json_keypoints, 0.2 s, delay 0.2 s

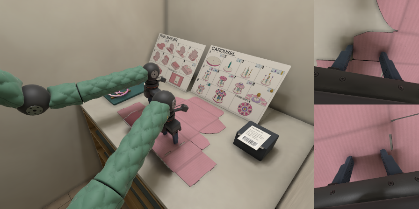R 793 30 16, 17 0 -98, 2 -100 0, 60. L 872 260 14, 1 -6 -100, -9 -99 6, 60. Base. Camera 429 -380 589, 48 66 -58, 80 -60 -3
{"right": {"points": [772.0, 30.1, 134.3, 792.1, 70.2, 16.2, 793.4, -9.4, 16.1]}, "left": {"points": [871.0, 267.3, 134.2, 868.0, 220.7, 16.6, 875.5, 300.1, 12.1]}, "base": [0.0, 0.0, 0.000]}

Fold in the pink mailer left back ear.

{"right": {"points": [771.6, 30.4, 121.8, 791.9, 70.9, 3.8, 793.2, -8.7, 3.5]}, "left": {"points": [871.7, 260.8, 132.0, 868.5, 213.7, 14.7, 875.8, 292.9, 9.8]}, "base": [-0.1, 0.0, 0.000]}
